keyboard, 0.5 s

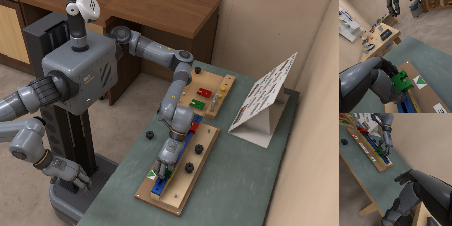R -271 998 664, 0 100 0, 100 0 -9, 96, tips 17 -13 122, 29 106 123, 6 107 125, -18 107 121. L 44 1097 814, -1 100 0, 42 0 91, 54, tips 17 -10 124, 27 -80 125, 6 -80 125, -14 -43 57. Camera 1179, 4 70 71, 100 -6 0

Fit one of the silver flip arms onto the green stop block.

L> r15 z6 thumb -1 -2 0 ring 0 2 6
